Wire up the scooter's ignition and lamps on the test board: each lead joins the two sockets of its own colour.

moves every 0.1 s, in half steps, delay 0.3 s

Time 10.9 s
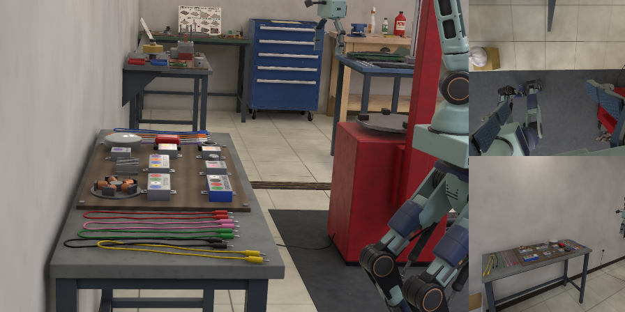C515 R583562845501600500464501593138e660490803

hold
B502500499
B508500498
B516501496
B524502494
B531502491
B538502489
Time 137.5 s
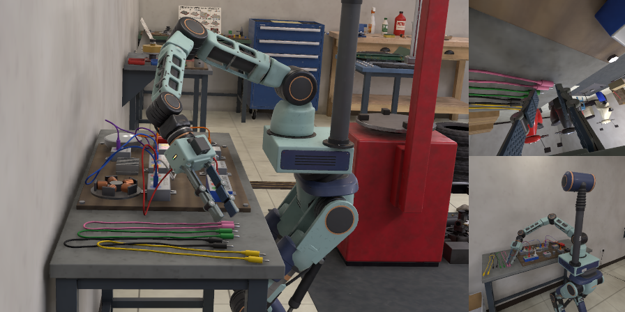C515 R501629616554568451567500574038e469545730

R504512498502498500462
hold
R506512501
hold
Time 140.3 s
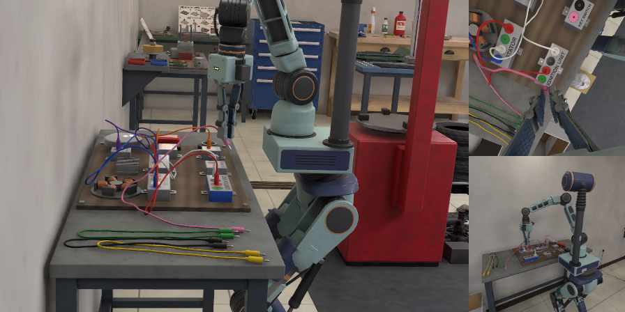C515 R499592657495600505569500573011e515496736

R493502586527502529500e529490509
R491502586527502529500
R491508586527500527500
R494518582526502525500
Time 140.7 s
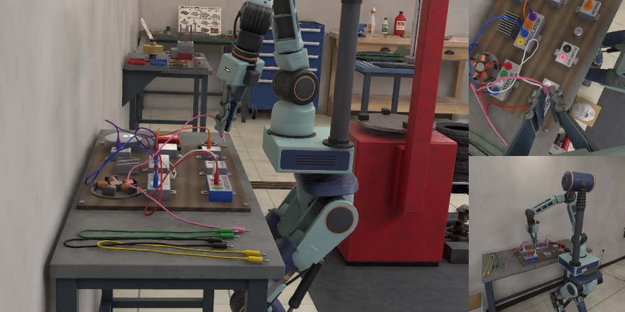C515 R498592676475594524569500573011e526492739

R493548570522502522500
R495576548518500518500
R498586524513500511500
R501578506505500507500
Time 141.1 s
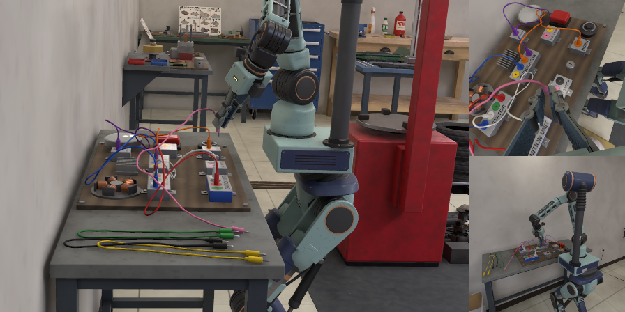C515 R496595694457581541569500572011e531490740

R502560502
R500542500500500500500e471522473
R500520500
hold
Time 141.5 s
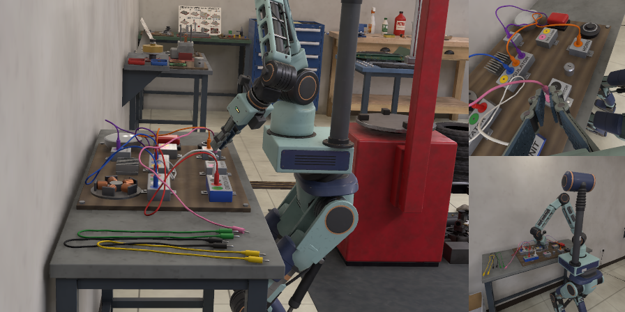C515 R496612699451573547569500572011e521497728

hold
hold
hold
hold
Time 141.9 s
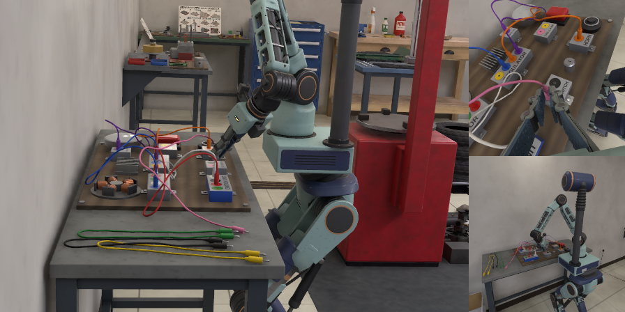C515 R496616699451573547569500572011e517500724

hold
hold
R500500502493500507500
R500498502489500513500
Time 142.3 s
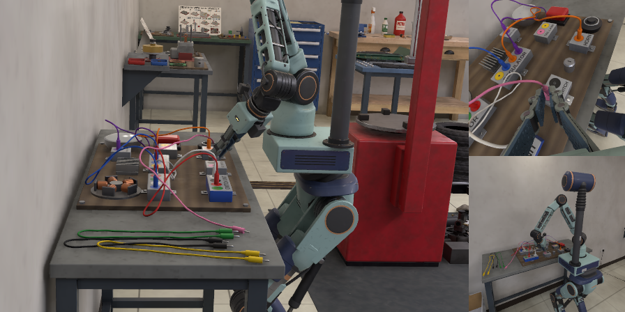C515 R496615699451573547569500572011e517499724

R498498502491500509500
R494500499
R494502497
R498504498
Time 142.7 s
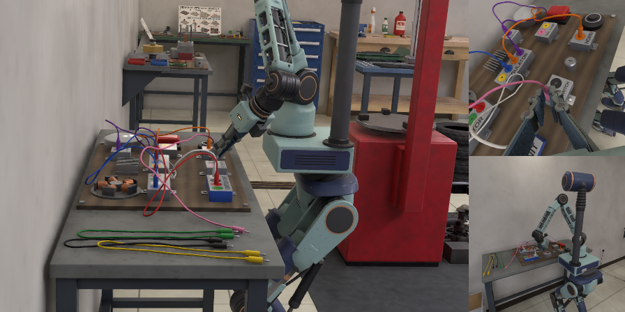C515 R496615699447573543569507572011e519498725

R500506500
R500508502
R500510500
R500512500
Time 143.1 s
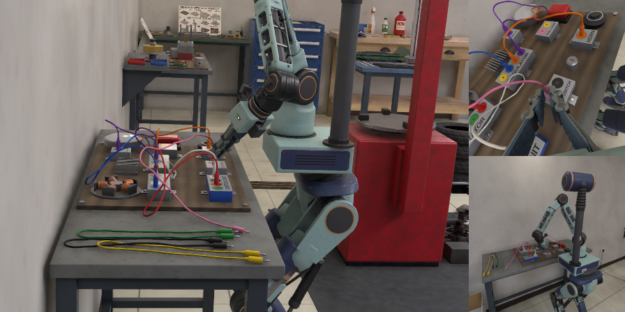C515 R495616699447573543569508572011e519498725

R500508500
hold
hold
hold
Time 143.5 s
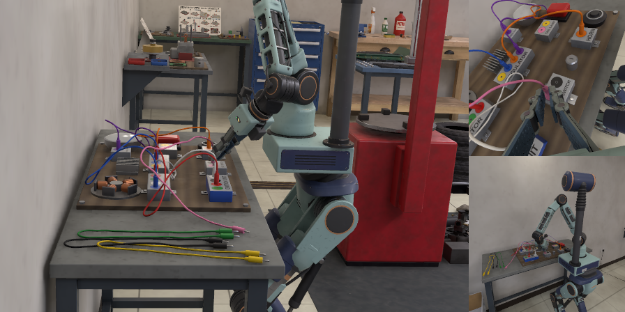C515 R495617699447573543569508572011e518499724

R498508500
R498512500
R498516498
R498518498
R498522498
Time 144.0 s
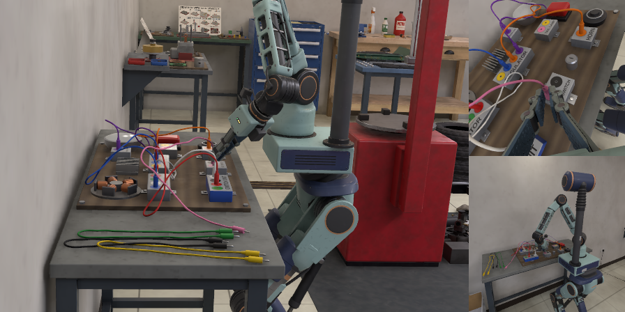C515 R495618699447573543569508572011e518499723

R498518500
R498518500
hold
R496516500
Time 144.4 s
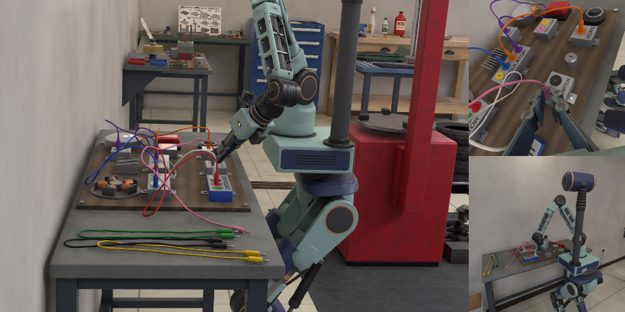C515 R495619699446572544569508572011e517501721

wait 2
R498508500
R500502500496500496510
R500500500496500498507
hold
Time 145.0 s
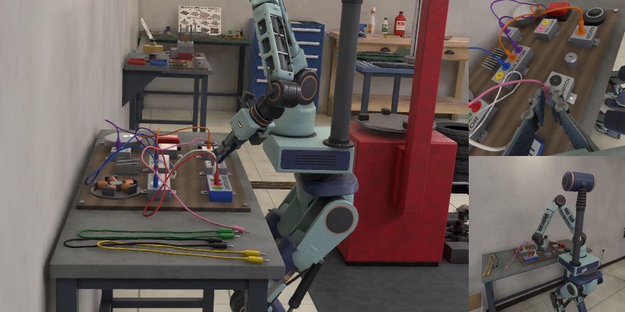C515 R495620699446571544569508572011e517501720

hold
R502496498
R511482493
R520462484498500498500
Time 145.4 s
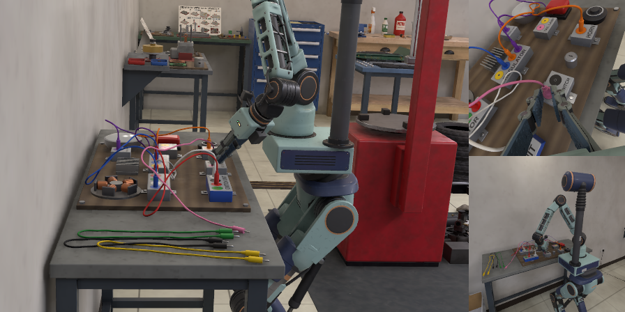C515 R495620699447573543569508572018e517500722

R528440477497498494500
R531424475493498489500
R531416473490498483500
R527414469486496478500
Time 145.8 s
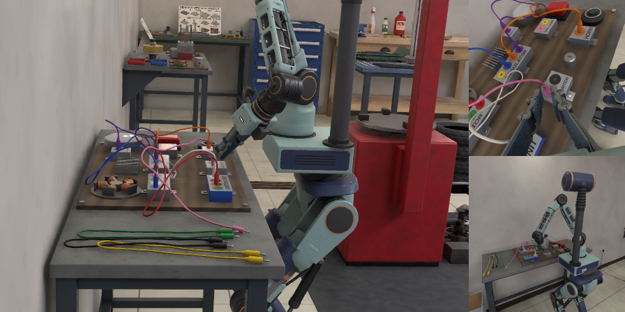C515 R497616697447573542569508572018e520498724

R516434457483494474500
R506454442481494470500
R495482433481494470500
R489500429481494470500e460506494
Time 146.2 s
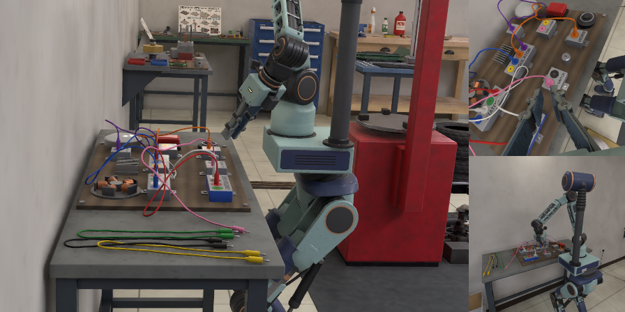C515 R504598691455582535568506573018e533490739

R487506426481492470500
R485508426479494470500
R487508428479494472500
R487508428479494472500
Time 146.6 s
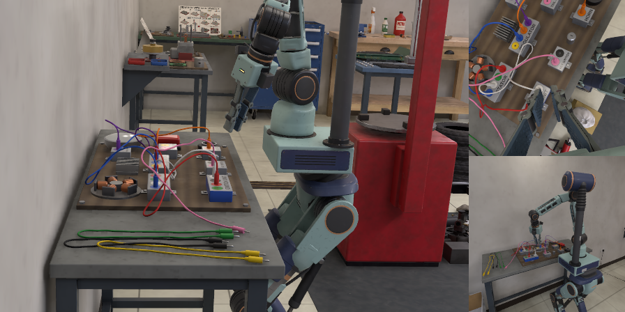C515 R504592678474594521566502575018e533489742

R487508428479494472500
R485508426479494470500e423536484
R487508428479494470500e419542484
R485510428479494470500e421548482
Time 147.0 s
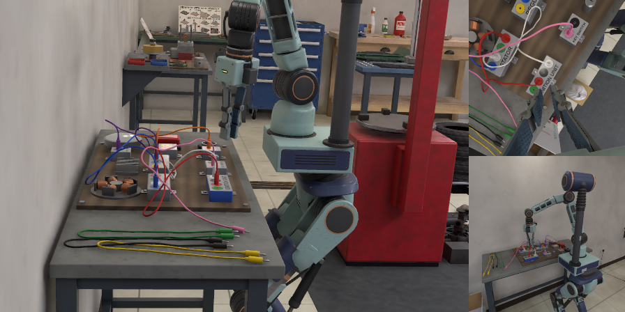C515 R501594662495600505562499578018e520493739

R487510428479494472500e426552480
R485510426479494472500
R485510428479494472500
R487512428479494470500
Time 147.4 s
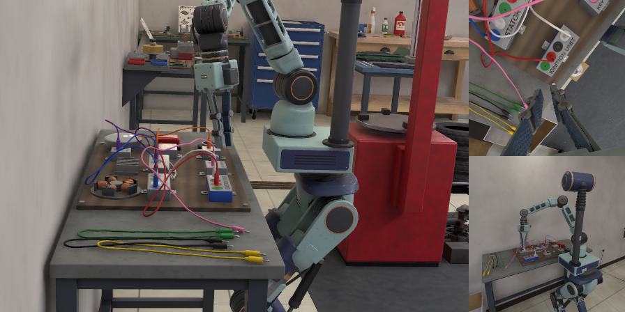C515 R498596646518598491558497582018e503502734

R487518432479494470500
R487528434479494472500
R489552445481494474500
R492578459483496474500e444604480
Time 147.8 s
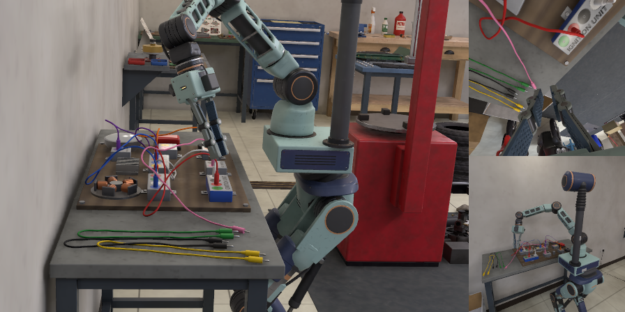C515 R495598629540589478553497585018e488517728

R492584479486498480500
R495576493489498489500
R500560500495500493500
R500544500496500496500
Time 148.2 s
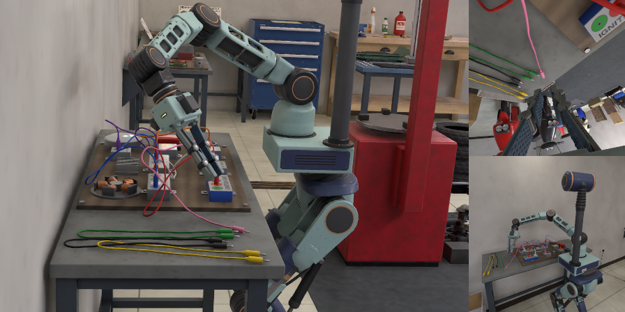C515 R493609617559575469548498587018e476537722

R500522500
hold
hold
hold
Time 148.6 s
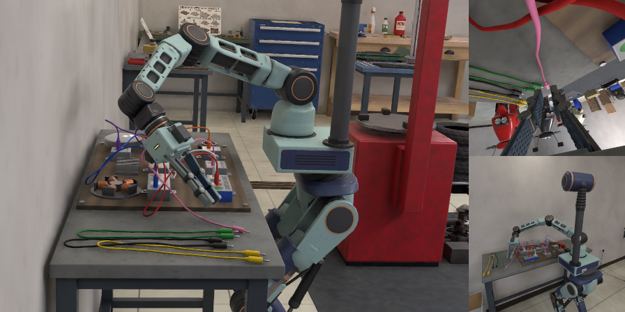C515 R492622616564568466548499588018e471549721

R513514493
R528526485
R532530481500498500500
R526526484
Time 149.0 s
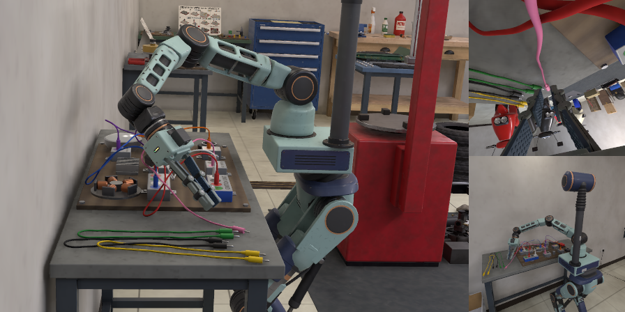C515 R493623616564568465548500588018e471549721

R519524490
R519522494
R513516507
R510510523e490496521
